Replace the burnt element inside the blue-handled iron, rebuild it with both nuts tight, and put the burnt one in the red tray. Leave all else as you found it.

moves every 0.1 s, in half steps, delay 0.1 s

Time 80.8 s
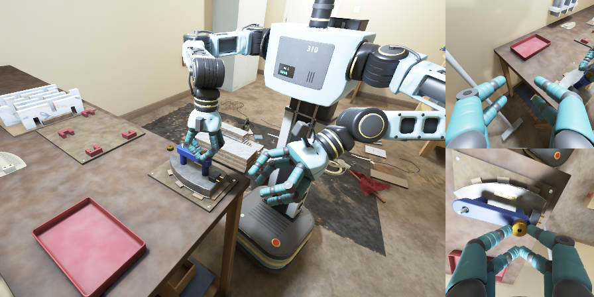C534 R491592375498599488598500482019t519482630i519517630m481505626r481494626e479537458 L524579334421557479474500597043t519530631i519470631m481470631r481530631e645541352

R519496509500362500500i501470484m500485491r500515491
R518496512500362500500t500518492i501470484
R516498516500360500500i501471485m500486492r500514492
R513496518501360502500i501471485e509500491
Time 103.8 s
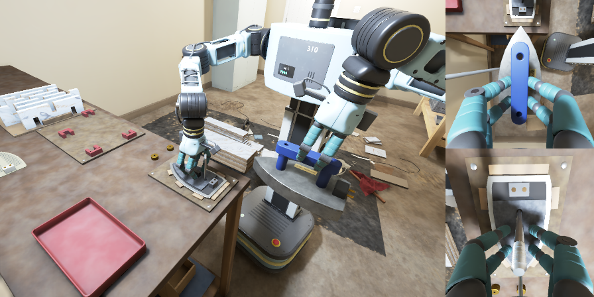C534 R482615386500600500444500417027t518478631i519522631m481522631r481478631e478547462 L547563339486599509556500583018t519517630i519482630m481482630r481517630e628531346

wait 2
R501498504t500505500i500495500m500496500r500504500
R501498504499498498500
Rt500505500i500495500m500496500
Rt501505500i500495500m500496500r500504500
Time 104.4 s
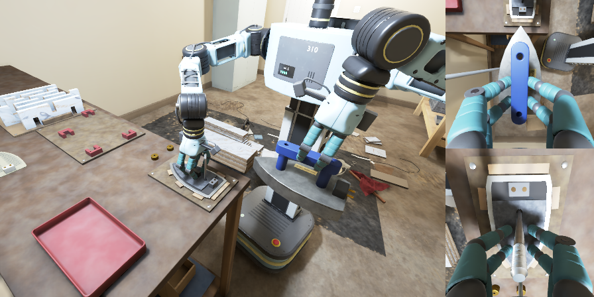C534 R482615386500600500444500417023t518481631i519520631m481520631r481480631e478547462 L547563339486599509556500583018t519517630i519482630m481482630r481517630e628531347

R501498504500500500500t501505500i500495500m500496501r500504501
Rt500505500i500495500m500496501
Rt500505500i500495500m500496500r500504500
Ri500500499m500494500r500506500
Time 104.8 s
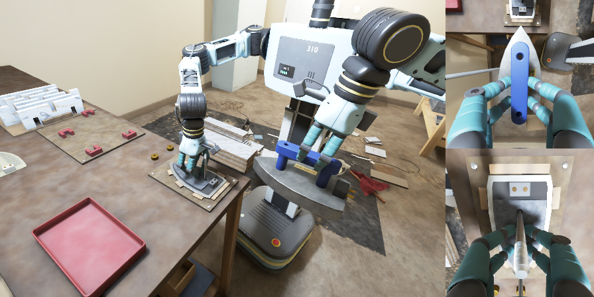C534 R482615386500600500444500417010t519487631i519514631m481515631r481485631e477547462 L547563339486599509556500583018t519517630i519482630m481482630r481517630e628531347

Rt500500499m500494500
Rt500500499i500500499m500499499r500505500
R500494503t500510496i500486495m500486494r500512495
R500486503t500526486i500464479m500465477r500533478
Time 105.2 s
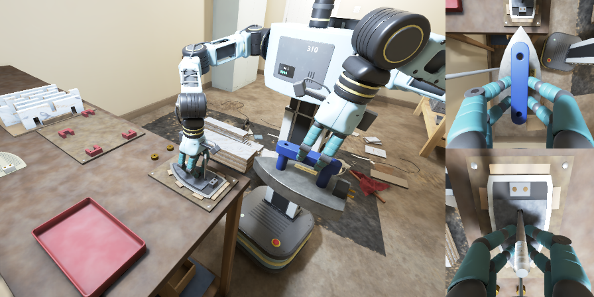C534 R482615386500600500444500417010t519488631i519514631m481514632r481489632e477547462 L548563339486599509556500583018t519517630i519482630m481482630r481517630e628531347

R500472503t500536474i500452458m500452456r500546456
R500454503t500537471i500451451m500451449r500548449
R502436503r500547450
R502422503e494462499
